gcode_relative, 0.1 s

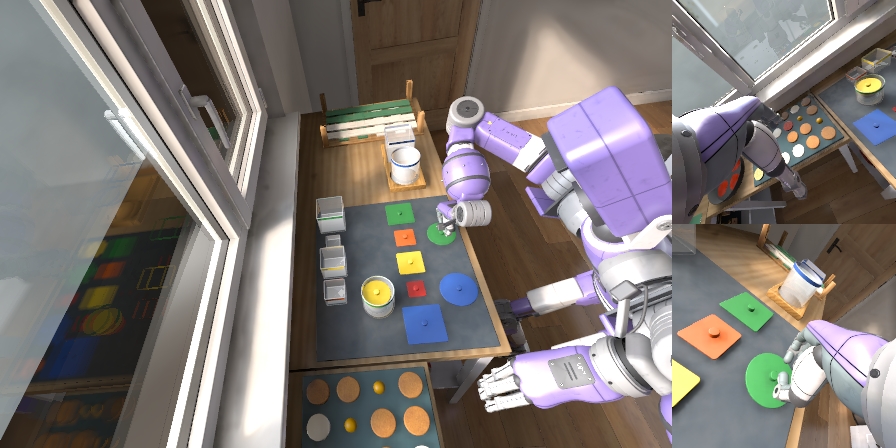R 361 -259 46, 1 -3 -100, 10 -99 3, 7, tips 17 31 106, 18 63 108, 6 43 74, -10 40 66. L 406 271 338, 0 0 -100, -100 0 0, 96, tips 15 12 123, 21 -106 124, 4 -106 125, -13 -107 122. Base. Camera 626 380 915, 8 -63 -77, -99 5 -13

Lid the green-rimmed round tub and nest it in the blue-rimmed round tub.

T1 G91 G1 X0.0 Y0.0 Z0.0 A0.0 B0.0 C0.0 S7.9
